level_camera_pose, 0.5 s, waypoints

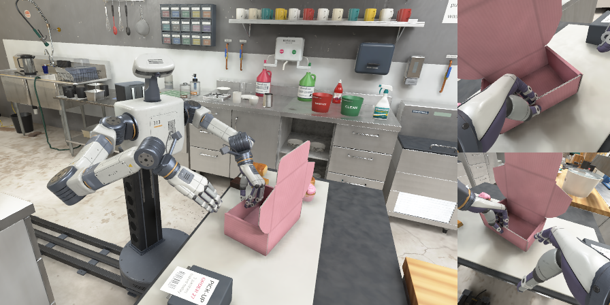R -69 473 748, 18 90 40, 91 0 -41, 96, tips 15 -12 123, 21 106 124, 4 106 125, -13 107 122, -28 104 102. L 81 551 842, -21 95 -23, -74 0 67, 3, tips 15 -37 125, 21 -53 126, 4 -56 126, -12 -54 122, -28 -55 109. Camera 1484, 1 39 92, 100 -3 0
R483618437518590540591500459096t500500500i500500500m500500500r500500500l500500500 L520638460479595477426500567003t500500500i500500500m500500500r500500500l500500500

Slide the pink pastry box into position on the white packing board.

L515638470482595475419500559000t501484494i499509496m500504497r501507499l500505500
